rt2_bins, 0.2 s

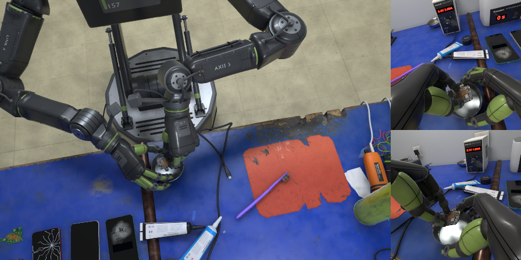R 535 17 32, 2 77 -64, 99 9 13, 71, tips 15 5 125, 21 84 127, 4 98 125, -13 90 122, -27 90 109. L 530 33 67, 9 -36 -93, -96 -29 2, 3, tips 15 -37 125, 15 -66 126, 6 -45 63, -10 -42 56, -22 -42 51. Camera 845 92 938, -40 2 -92, 17 98 -5

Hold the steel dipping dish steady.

0 128 128 128 128 128 128 107 128 128 128 128 128 128 128 128 128 128 128 128 128 128 128 127 124 127 128 128 128 255 128 128 128 128 128 128 128 128 128 128 128 128 128 128 128
